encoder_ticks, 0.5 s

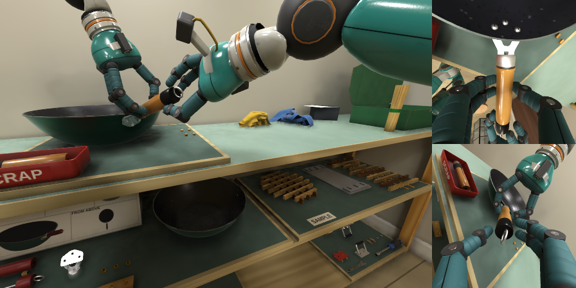R joints 91 24 -60 105 49 -37 56, 435 267 931, 15 93 -33, 62 17 76, 37, tips 0 -27 145, 12 26 146, -12 27 147. L joints 107 114 -83 117 -61 61 13, 447 356 907, 20 -36 -91, 97 -9 24, 21, tips 0 20 145, 12 -18 146, -12 -18 146. Torso joints 375. Base. Camera 177 43 943, 85 44 -30, 46 -89 0
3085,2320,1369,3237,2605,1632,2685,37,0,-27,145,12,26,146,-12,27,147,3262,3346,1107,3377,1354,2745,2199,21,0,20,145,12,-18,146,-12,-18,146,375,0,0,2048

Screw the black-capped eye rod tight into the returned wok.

3259,2396,1169,3245,2466,1780,2283,37,0,-28,145,12,27,146,-12,27,147,3264,3347,1108,3378,1355,2747,2199,6,0,-15,126,12,12,131,-12,15,129,374,0,0,2048
